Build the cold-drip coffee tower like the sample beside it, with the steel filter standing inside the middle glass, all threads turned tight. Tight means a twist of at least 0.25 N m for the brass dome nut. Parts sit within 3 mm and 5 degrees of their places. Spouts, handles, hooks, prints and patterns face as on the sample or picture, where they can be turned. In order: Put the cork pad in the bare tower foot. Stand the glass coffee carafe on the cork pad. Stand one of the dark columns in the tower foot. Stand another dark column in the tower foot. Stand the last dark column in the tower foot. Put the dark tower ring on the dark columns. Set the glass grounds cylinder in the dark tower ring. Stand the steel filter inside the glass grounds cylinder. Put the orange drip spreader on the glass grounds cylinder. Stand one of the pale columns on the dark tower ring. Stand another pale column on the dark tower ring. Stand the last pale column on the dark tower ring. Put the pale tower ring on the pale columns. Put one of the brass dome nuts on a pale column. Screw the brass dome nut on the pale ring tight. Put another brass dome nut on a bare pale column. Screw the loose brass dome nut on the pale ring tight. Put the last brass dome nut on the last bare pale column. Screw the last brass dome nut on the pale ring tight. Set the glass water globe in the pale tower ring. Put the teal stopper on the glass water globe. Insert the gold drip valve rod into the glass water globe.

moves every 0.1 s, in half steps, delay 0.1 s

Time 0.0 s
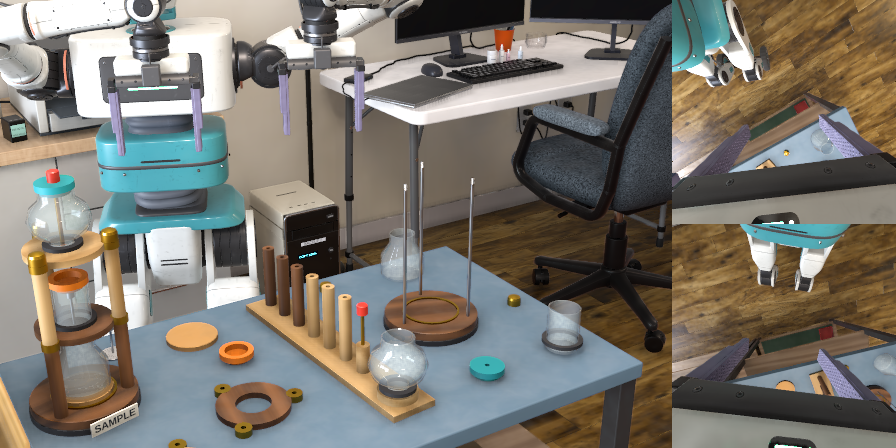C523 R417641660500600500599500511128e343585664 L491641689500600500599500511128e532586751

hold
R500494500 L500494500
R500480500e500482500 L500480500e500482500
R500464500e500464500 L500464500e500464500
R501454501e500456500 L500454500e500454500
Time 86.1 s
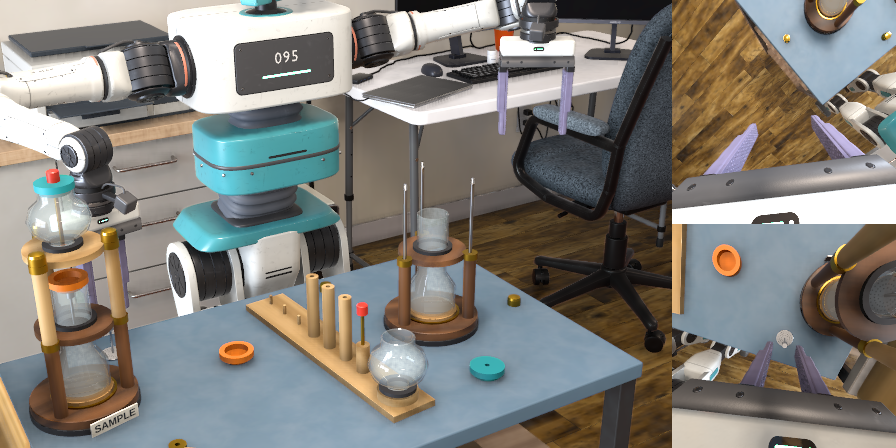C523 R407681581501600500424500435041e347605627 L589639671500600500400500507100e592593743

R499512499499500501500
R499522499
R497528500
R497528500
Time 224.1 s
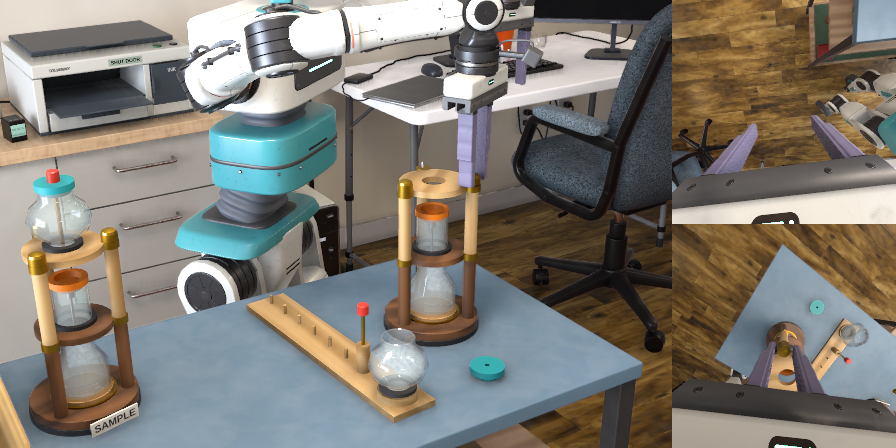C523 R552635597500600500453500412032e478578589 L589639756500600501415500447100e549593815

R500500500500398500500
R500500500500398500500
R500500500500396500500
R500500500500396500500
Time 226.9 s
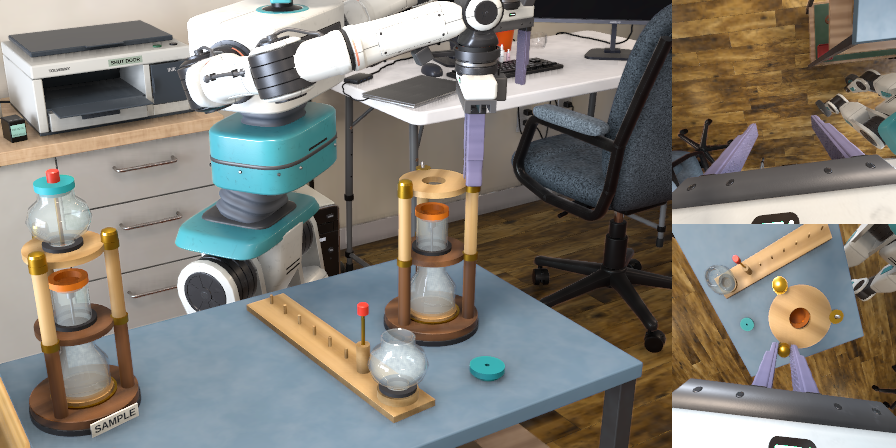C523 R552635597500600500504500600022e480586587 L588639756500600501415500447100e549593815

R500502500499586501500
R500502500499598501500
R500502500500602500500
R500502500500602500500
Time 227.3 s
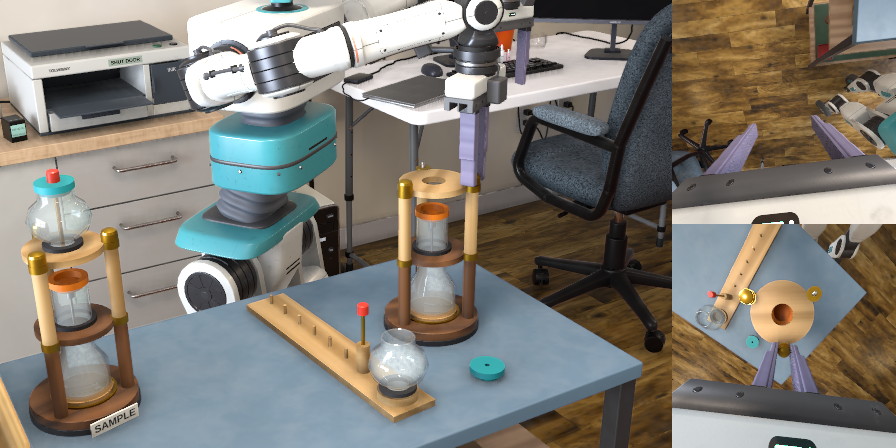C523 R552635597500600500559500581022e479584587 L588639756500600501415500447100e549593815

R500502500500600500500
R500502500500600500500e497488503
R500502500500602500500
R500502500500602500500
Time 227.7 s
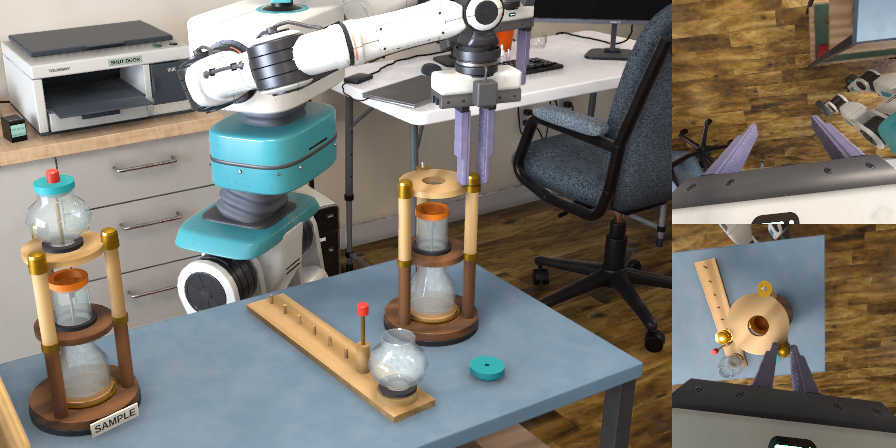C523 R552635597500600500599500517022e479583587 L588639756500600501415500447100e549593815

R499502499500602500500
R499502499500602500500
R500502500500600500500
R500502500500600500500e499488504
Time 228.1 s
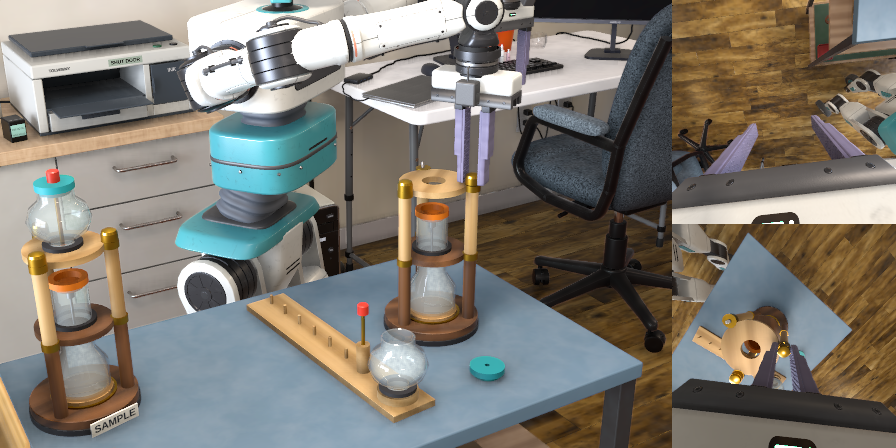C523 R552635597500600500582500443022e479581588 L589639756500600501415500447100e549593815

R500502500500602500500
R499502499500602500500
R499502499500600500500
R500502500500600500500
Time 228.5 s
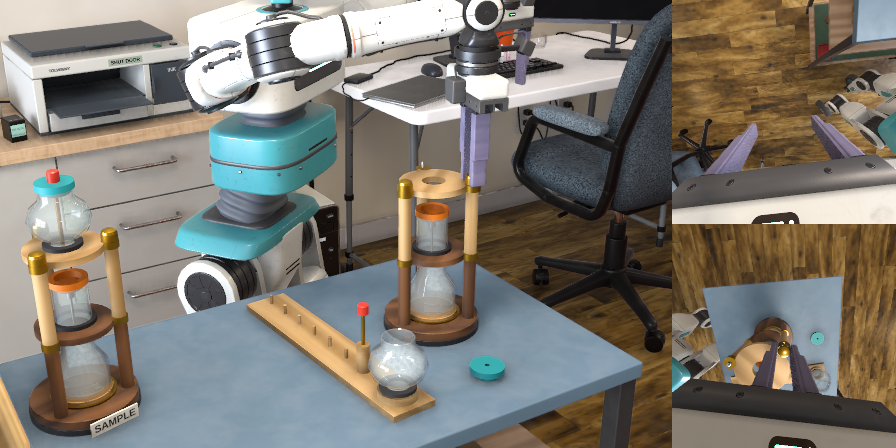C523 R552635597500600500519500402022e478579588 L589639756500600501415500447100e549593815

R500502500500602500500e497490503
R500502500500602500500
R500502500500602500500
R500502500500602500500e496488504
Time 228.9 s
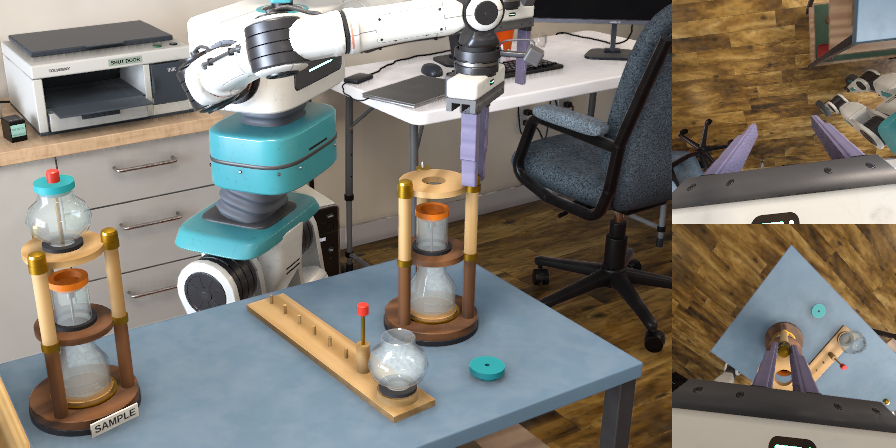C523 R552635597500600500445500416022e478577589 L589639756500600501415500447100e549593815

R500502500500600500500
R500502500500600500500
R500502500500602500500
R500502500500602500500
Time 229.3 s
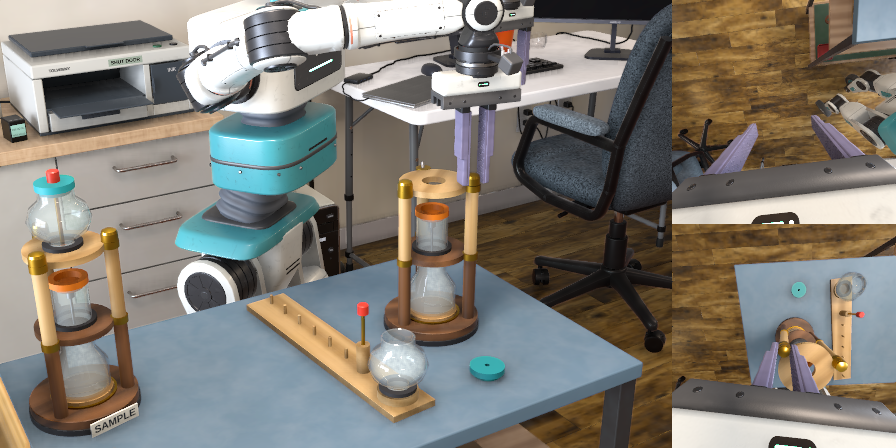C523 R552635597500600500402500478022e478575590 L588639756500600501415500447100e549593815

R500502500500600500500e496484507
R500502500500600500500
R500502500500598500500
R500500500500584500500
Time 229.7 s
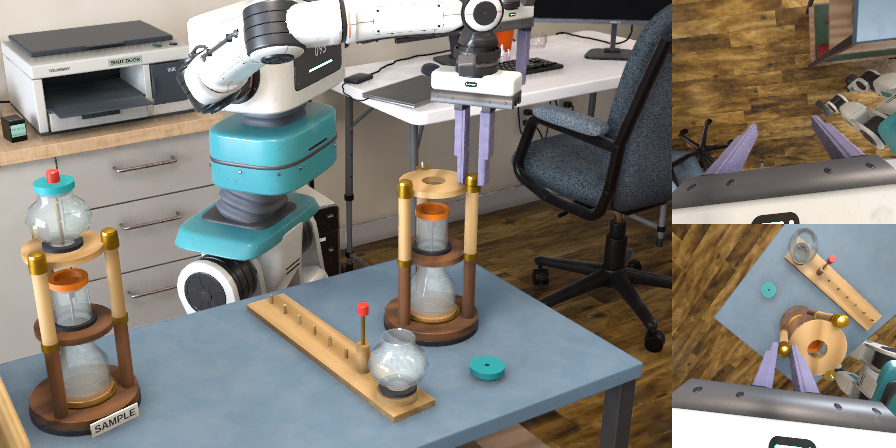C523 R552635597500600500415500553022e477572591 L588639756500600501415500447100e549593815

R500500500500564500500
R500500500500536500500
R500500500500512500500
hold
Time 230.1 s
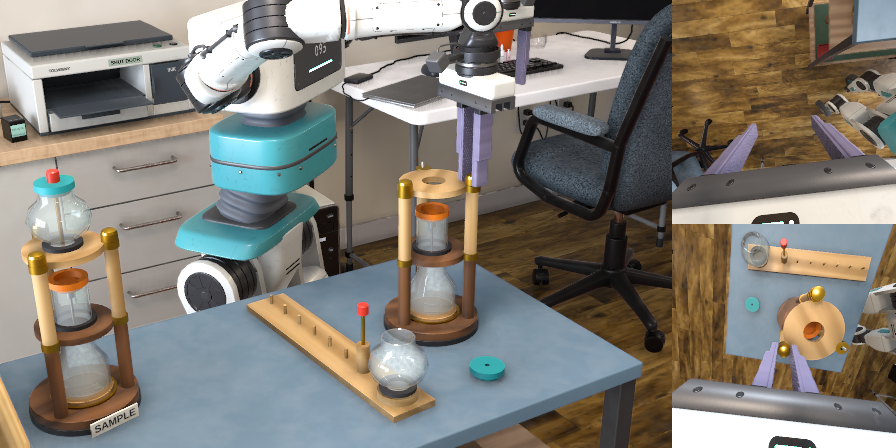C523 R552635597500600500449500586022e477571592 L589639756500600501415500447100e549593815

hold
R500500500500500500510
hold
hold
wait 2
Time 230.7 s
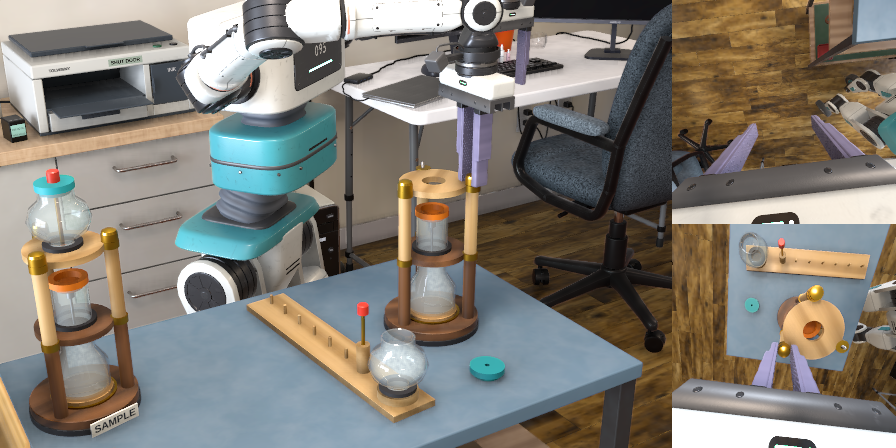C523 R552635597500600500450500587032e477571592 L589639756500600501415500447100e549593815

hold
R500500500500492500500
R500500500500480500500
R500500500500454500500
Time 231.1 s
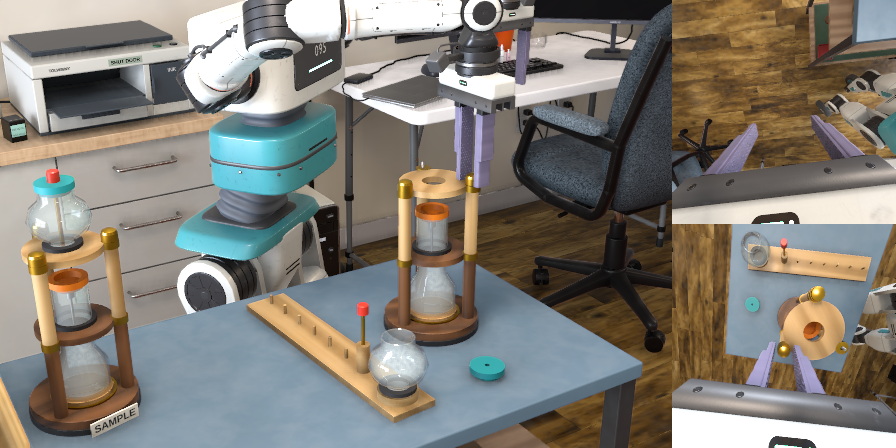C523 R552635597500600500446500584032e477571592 L588639756500600501415500447100e549593815

R500500500500422500500
R500500500500402500500
R500500500500394500500e501508496
R500500500500392500500
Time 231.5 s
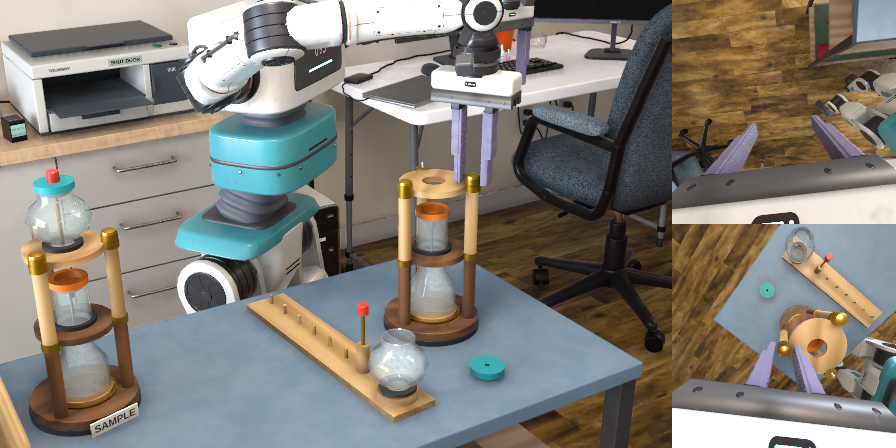C523 R552635597500600500407500538032e477573591 L588639756500600501415500447100e549593815

R500498500500394500500
R500500500500394500500
R501500499500394500500
R500500500500394500500
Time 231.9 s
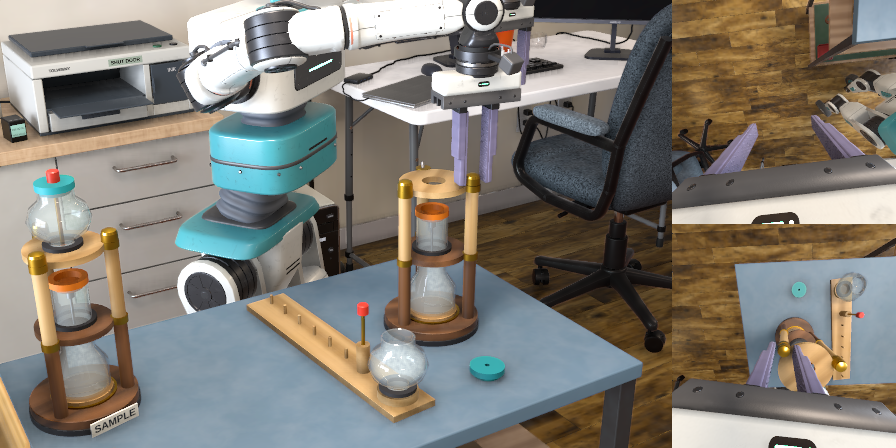C523 R552635597500600500409500458032e478575590 L589639756500600501415500447100e549593815

R500500500501394499500e499508496
R500500500501392499500
R500500500500392500500
R500500500500394500500
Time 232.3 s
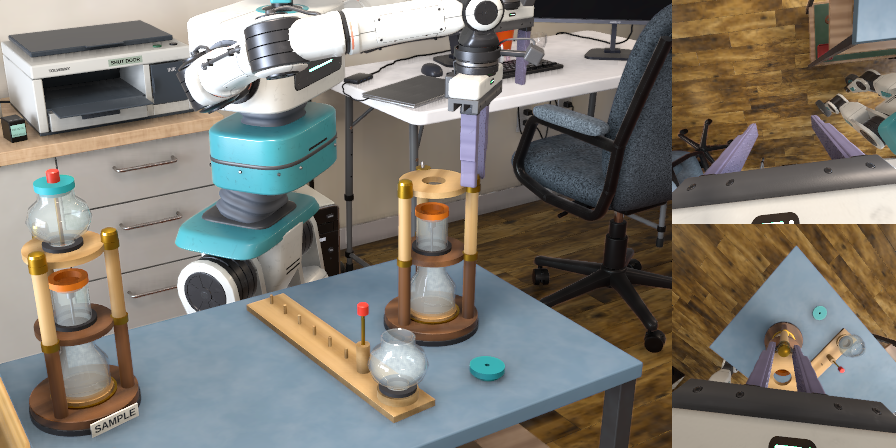C523 R552635597500600501468500405032e478578589 L588639756500600501415500447100e549593815

R500500500500394500500
R499500499500394500500e499504499
R500500500500394500500
R501498501500394500500
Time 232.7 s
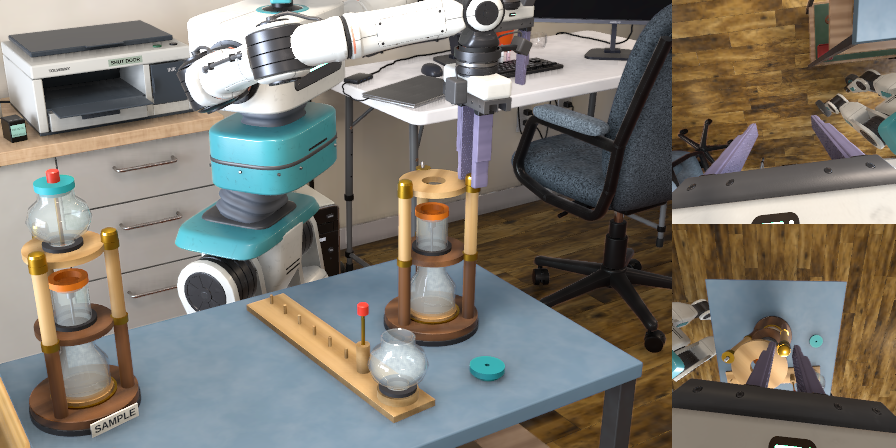C523 R552635597500600500547500412032e479580588 L588639756500600501415500447100e549593815

R500500500500394500500
R500502500500394500500
R500502500500392500500
R500500500500392500500e499502499
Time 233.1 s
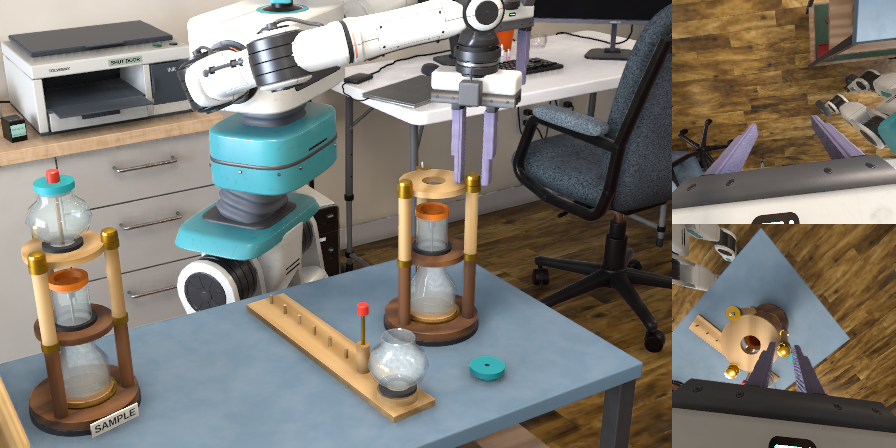C523 R552635597500600500596500473032e479582588 L588639756500600501415500447100e549593815

R500500500500394500500
R500498500500394500500
R500500500500394500500
R500500500500394500500
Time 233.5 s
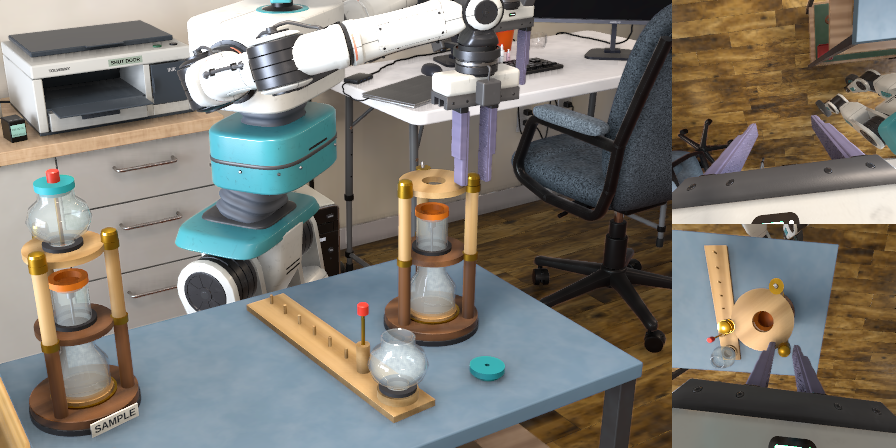C523 R552635597500600500586500552032e479583587 L589639756500600501415500447100e549593815

R500500500499394501500
R500500500499402501500
R500500500500420500500e500500500
R500500500500448500500
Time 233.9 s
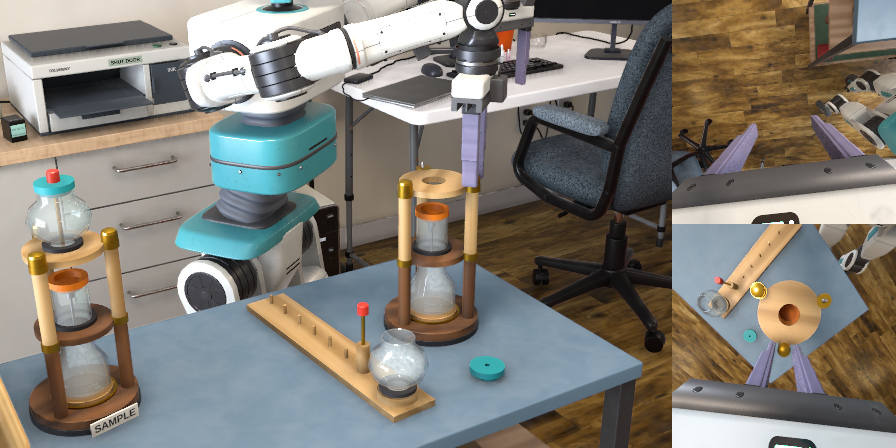C523 R552635597500600500526500596032e480585587 L589639756500600501415500447100e549593815

R500500500500476500500
hold
hold
R500500500500502500468
hold
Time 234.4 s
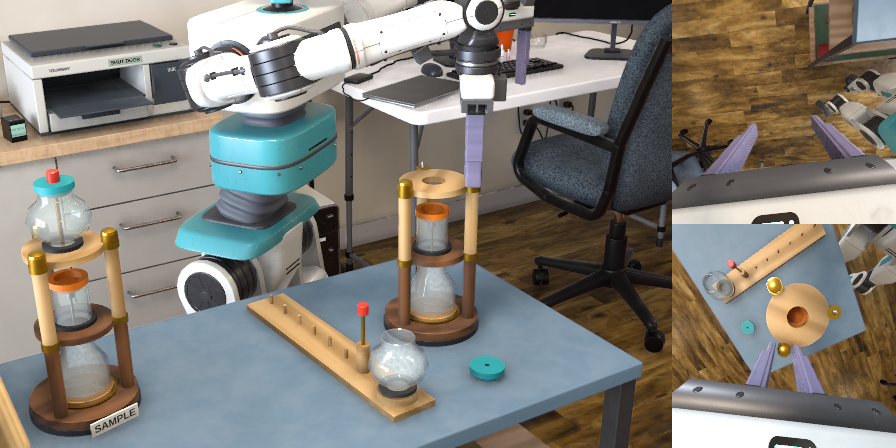C523 R552635597500600500510500600032e480585587 L589639756500600501415500447100e549593815

hold
hold
hold
hold
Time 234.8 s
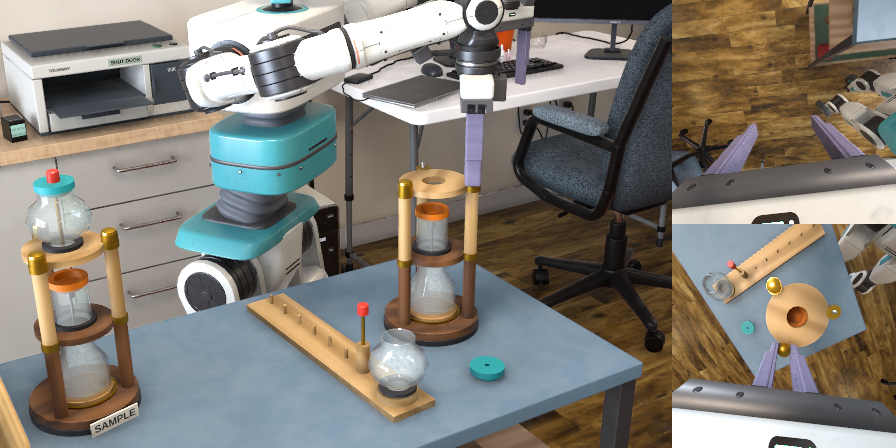C523 R552635597500600500510500599022e480585587 L589639756500600501415500447100e549593815

R500500500500506500500
R500500500500518500500
R500502500500544500500
R500502500500576500500
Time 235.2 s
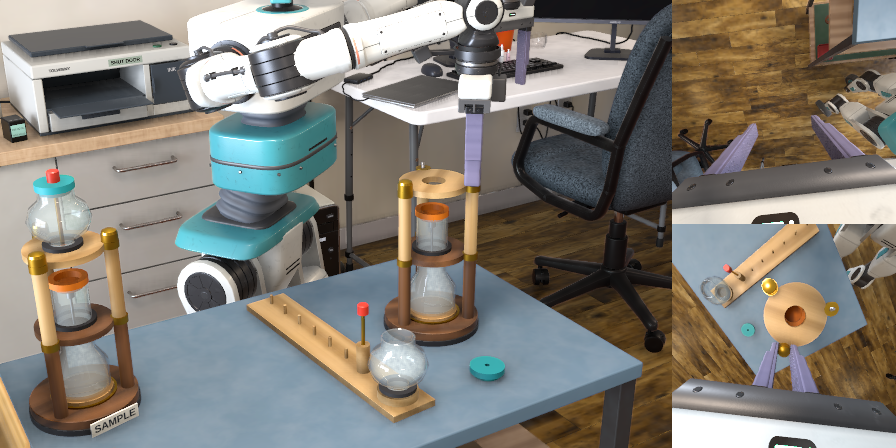C523 R552635597500600500521500598022e480585587 L589639756500600501415500447100e549593815

R500502500500594500500
R500504500500600500500
R500504500500602500500e496490501
R500506500500602500500
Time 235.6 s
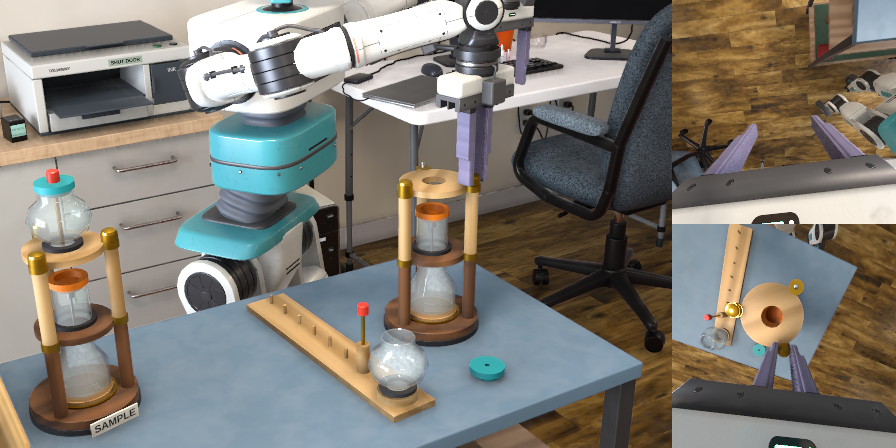C523 R552635597500600500580500560022e480585587 L588639756500600501415500447100e549593815

R500506500500600500500
R500506500500600500500
R500506500500602500500
R499506499500602500500e496490501
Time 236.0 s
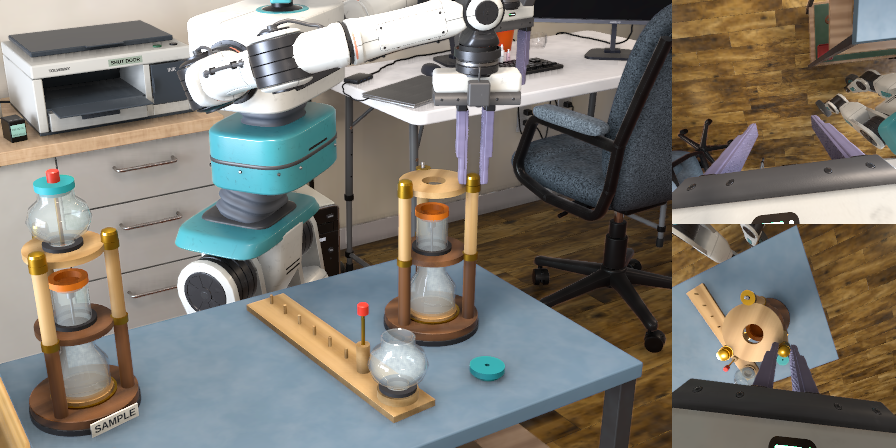C523 R552635597500600500599500488022e479583587 L588639756500600501415500447100e549593815

R499506499500602500500
R499506499500602500500
R500506500500600500500
R500506500500600500500
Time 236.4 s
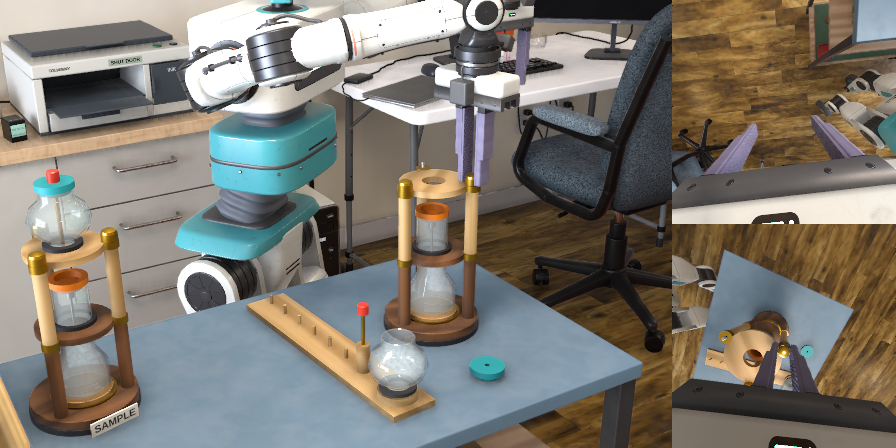C523 R552635597500600500562500422022e479581588 L588639756500600501415500447100e549593815

R500506500500602500500
R499506499500602500500e496488501
R499506499500600500500
R500506500501600501500
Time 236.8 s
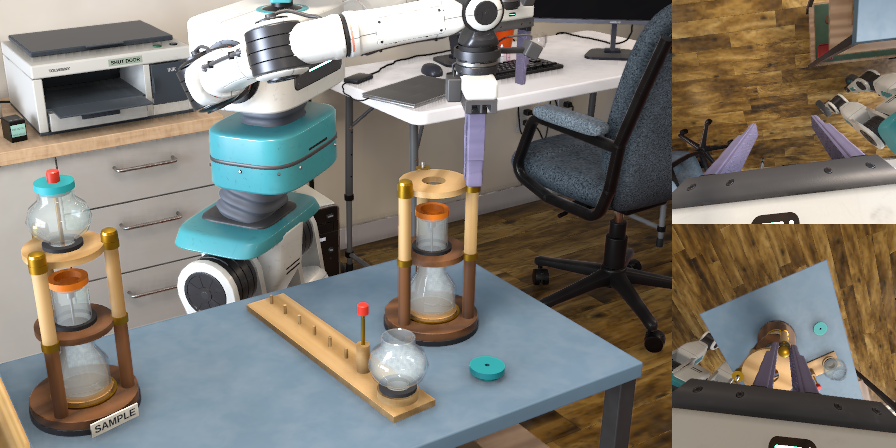C523 R552635597500600500490500401022e478579588 L588639756500600501415500447100e549593815

R500506500501602501500
R500506500500602500500
R500506500500602500500e496488504
R500506500500600500500
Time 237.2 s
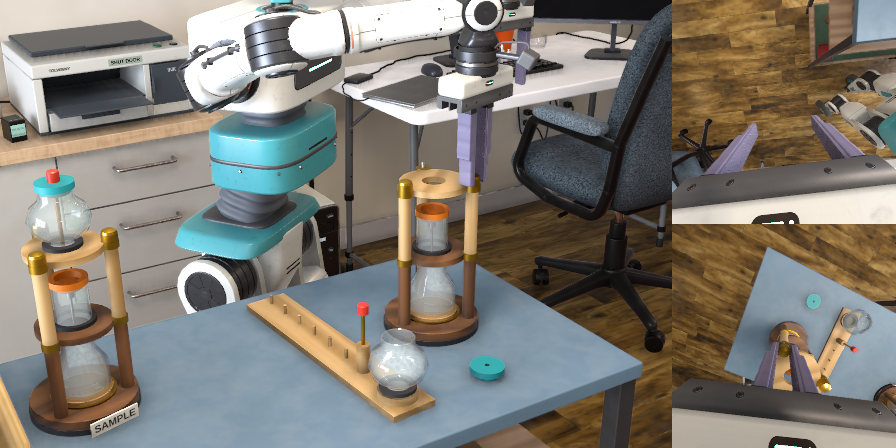C523 R552635597500600500423500436021e478577589 L588639756500600501415500447100e549593815

R500506500500600500500
R500506500500602500500
R500506500500602500500
R500506500500600500500
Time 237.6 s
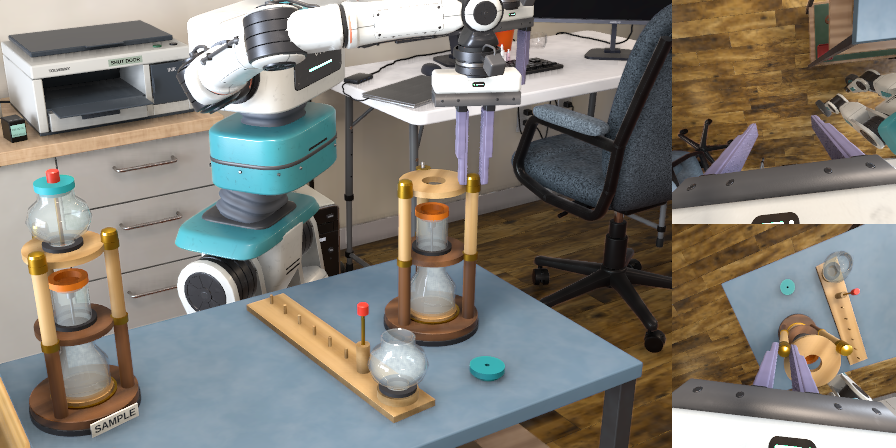C523 R552635597500600500400500508021e478575590 L588639756500600501415500447100e549593815

R500506500500600500500e499484507
R500506500500602500500
R500506500500592500500
R500506500500576500500
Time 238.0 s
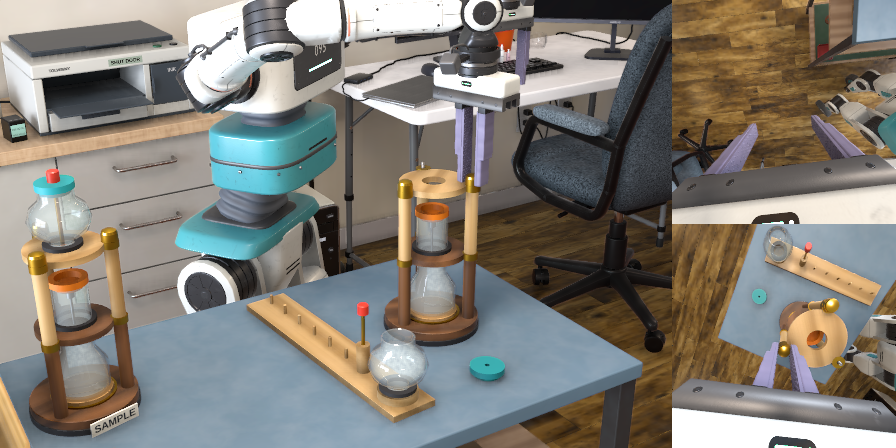C523 R552635597500600500433500574021e477572591 L588639756500600501415500447100e549593815

R500506500500550500500
R500506500500522500500
hold
hold
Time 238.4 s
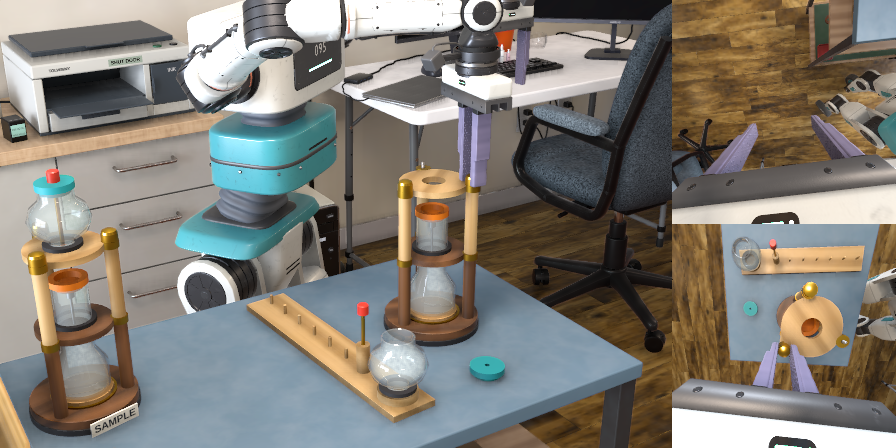C523 R552635597500600500459500591021e477571592 L588639756500600501415500447100e549593815

R500502500
R500500500500500500511
hold
hold
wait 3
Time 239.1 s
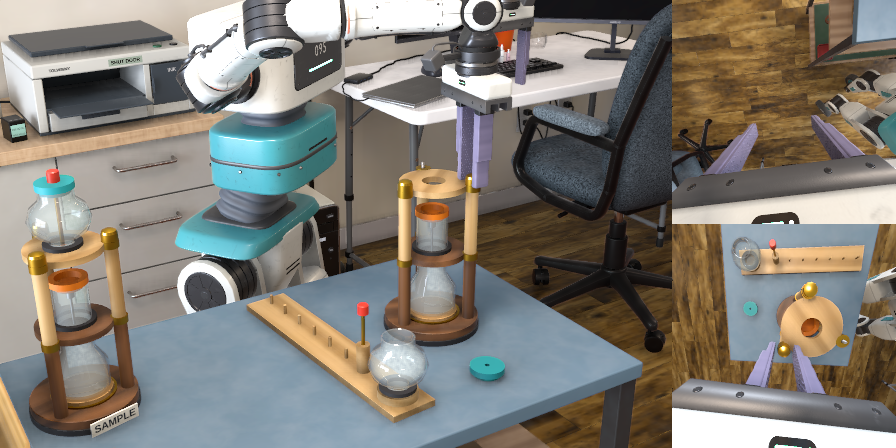C523 R552635597500600500459500591032e477570592 L589639756500600501415500447100e549593815

R500500500500498500500
R500500500500488500500
R500500500500472500500
R500500500500444500500
R500500500500418500500
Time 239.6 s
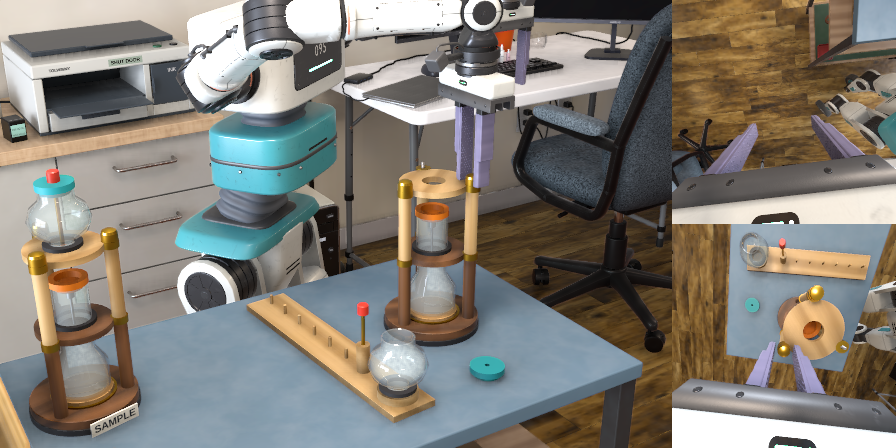C523 R552635597500600500445500583032e477571592 L588639756500600501415500447100e549593815

R500500500500408500500
R500500500500406500500
R500500500500404500500e500506497
R500498500500404500500
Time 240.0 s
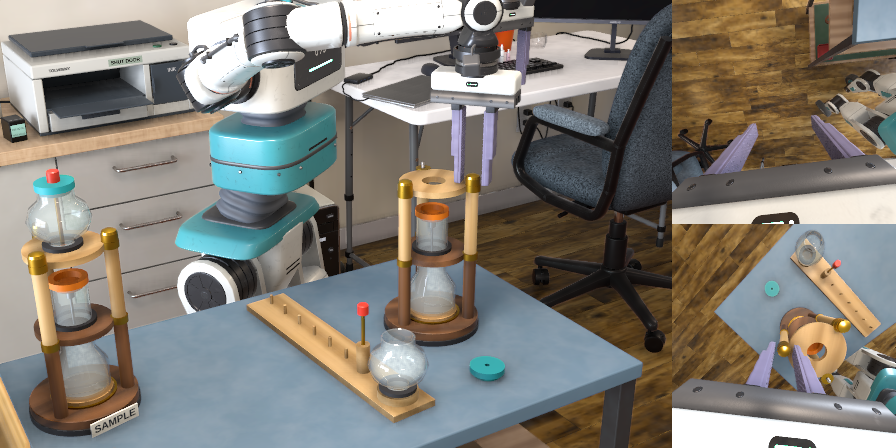C523 R552635597500600500404500528032e477574590 L589639756500600501415500447100e549593815

R500498500500404500500
R500500500500406500500
R500500500500406500500
R500500500500408500500
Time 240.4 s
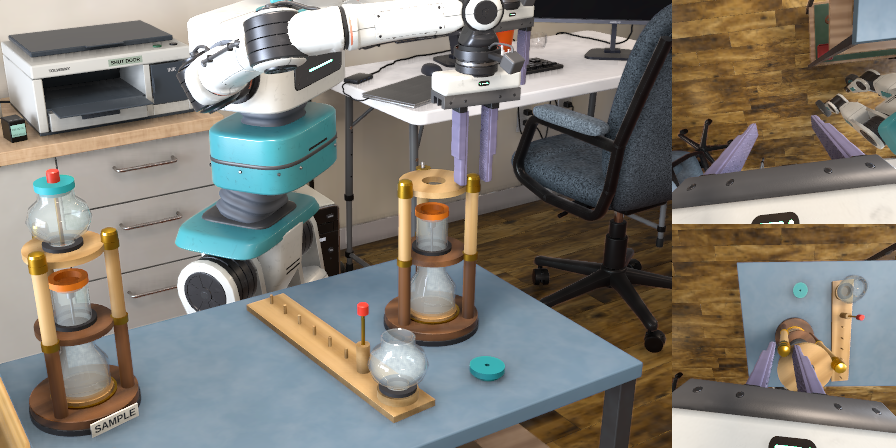C523 R552635597500600500410500457032e478576589 L589639756500600501415500447100e549593815

R500500500500420500500
R500500500500438500500
R499502499500466500500
hold
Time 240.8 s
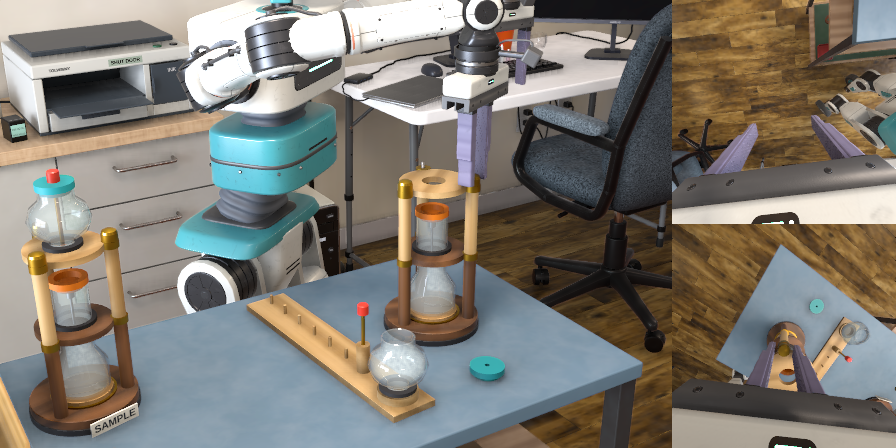C523 R552635597500600500445500417032e478578589 L588639756500600501415500447100e549593815

hold
R501500501500500500468
hold
hold
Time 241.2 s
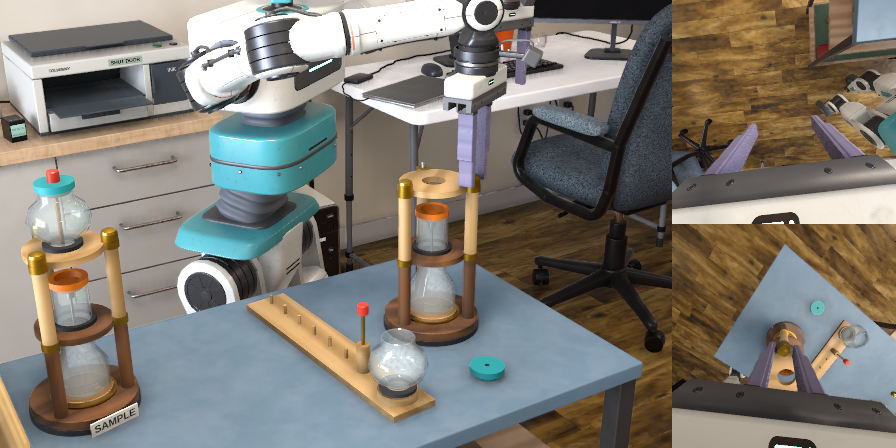C523 R552635597500600500447500415032e478578589 L588639756500600501415500447100e549593815

hold
hold
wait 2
R500502500
R500506500500506500500
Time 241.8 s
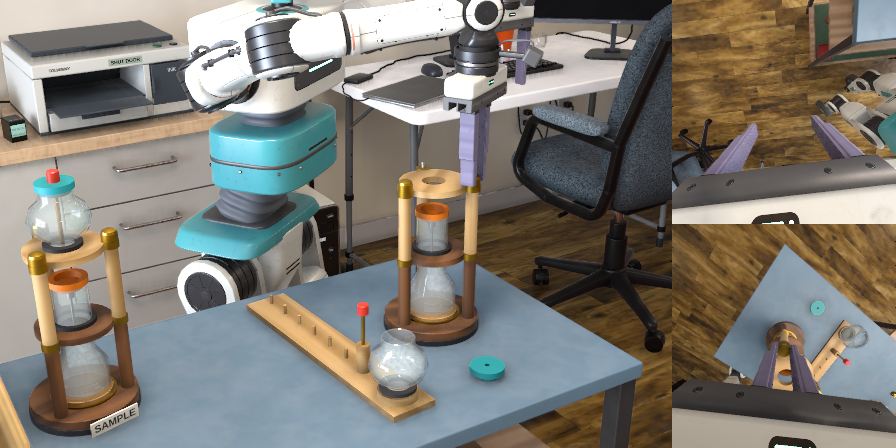C523 R552635597500600500447500415022e478578589 L588639756500600501415500447100e549593815

R500506500500536500500e496492501
R500506500500568500500
R500506500500580500500
R500506500500578500500
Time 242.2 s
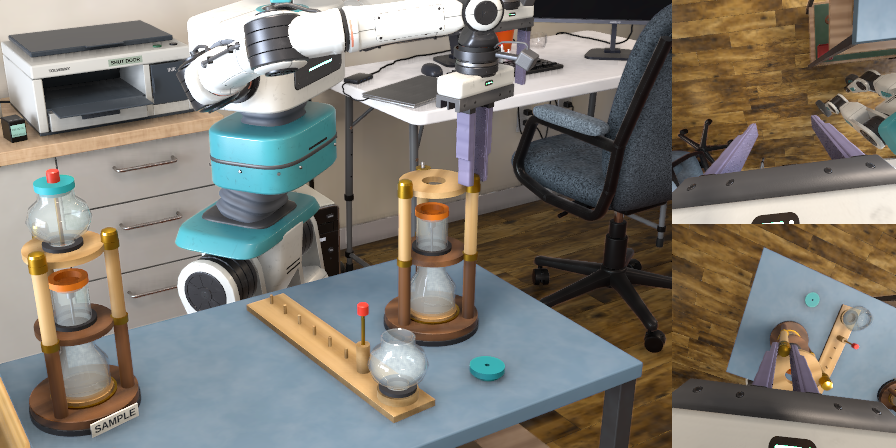C523 R552635597500600500422500438022e478577589 L588639756500600501415500447100e549593815

R500506500500550500500
R500506500500520500500
hold
hold
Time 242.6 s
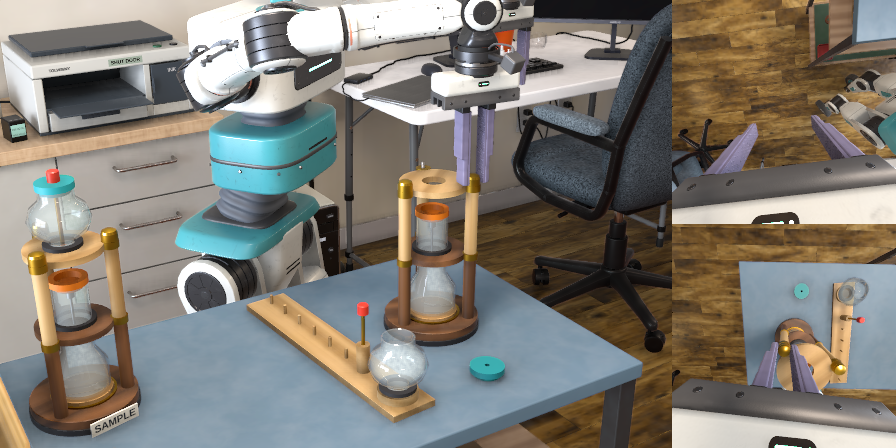C523 R552635597500600500407500462023e478576589 L588639756500600501415500447100e549593815

R500506500501522501500
R500506500501540501500
R500504497500530500500
hold
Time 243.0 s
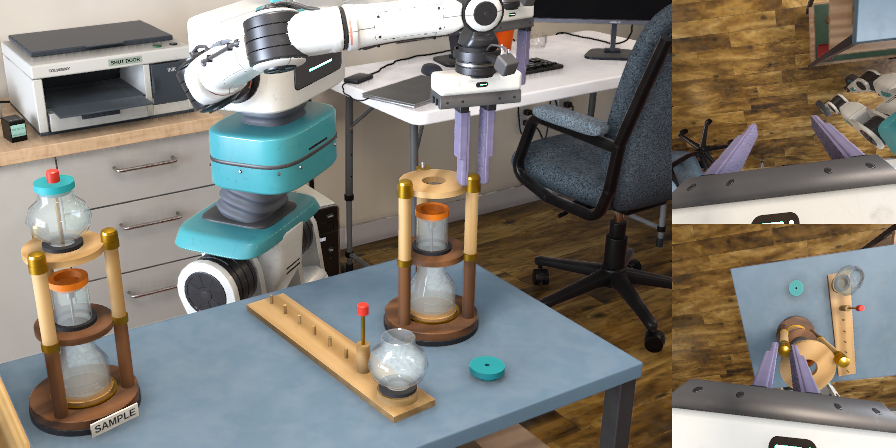C523 R552635597500600501402500479022e478576589 L588639756500600501415500447100e549593815

hold
R500504500500524500500
R500504500500546500500
R500504500500552500500e499490504
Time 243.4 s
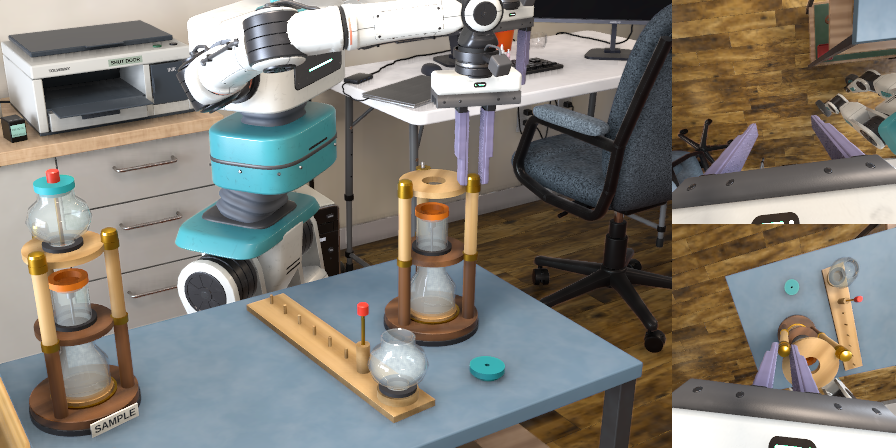C523 R552635597500600500400500493022e477576589 L588639756500600501415500447100e549593815

R499504499500550500500
R499504499500536500500
hold
hold
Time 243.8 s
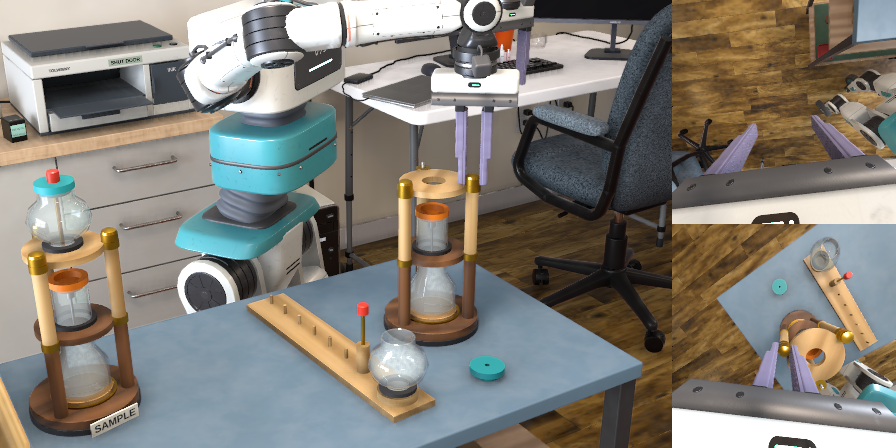C523 R552635597501600500402501520022e477574590 L589639756500600501415500447100e549593815

R500502500500502500500
R500500500500500500510
hold
hold
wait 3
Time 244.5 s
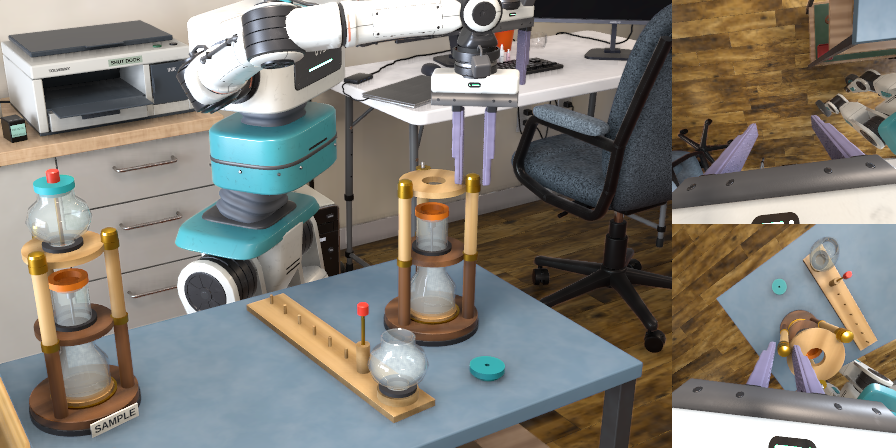C523 R552635597501600500402501520032e477574590 L589639756500600501415500447100e549593815

R500498500
R500486500
R500474500
R496472493
R490478482497504500500
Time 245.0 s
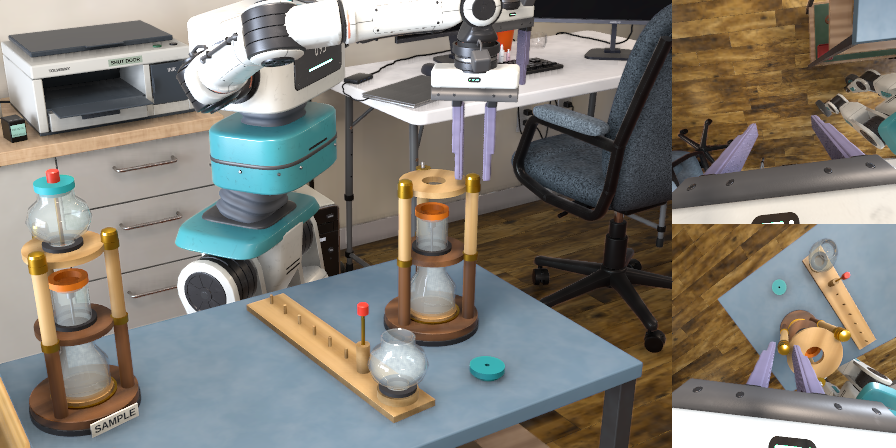C523 R552632597501600500402501520032e477573590 L589639756500600501415500447100e549593815

R476492456496510501500
R462506433491516503500
R450514420489518503500
R443518416487520504500
